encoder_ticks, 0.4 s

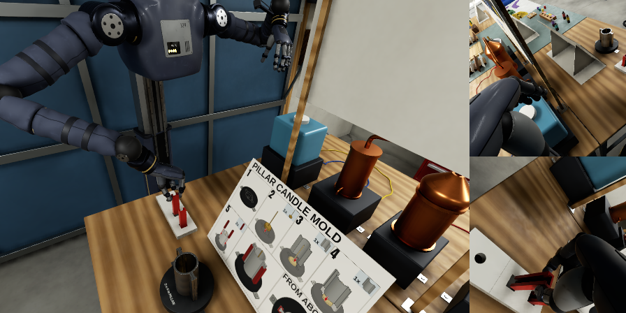R joints 1 66 -40 116 65 -32 -47, 373 -251 951, 25 -7 -97, 27 96 0, 7, tips 15 32 125, 15 63 126, 7 44 67, -10 40 59, -21 40 53. L joints 15 74 10 137 98 -79 25, 360 241 1295, -13 -22 -97, -87 50 0, 96, tips 15 12 123, 21 -106 124, 4 -106 125, -13 -107 122, -28 -104 102. Torso joints 907. Base. Camera 860 -591 1511, -50 66 -56, 77 64 7
2055,2801,1595,3364,2783,1683,1509,7,15,32,125,15,63,126,7,44,67,-10,40,59,-21,40,53,2221,2895,2160,3606,3159,1152,2332,96,15,12,123,21,-106,124,4,-106,125,-13,-107,122,-28,-104,102,907,0,0,2048

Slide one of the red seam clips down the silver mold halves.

2061,2830,1612,3404,2787,1665,1541,0,15,40,122,16,55,123,7,45,63,-10,42,57,-21,41,51,2222,2895,2159,3606,3159,1152,2332,96,15,12,123,21,-106,124,4,-106,125,-13,-107,122,-28,-104,102,907,0,0,2048
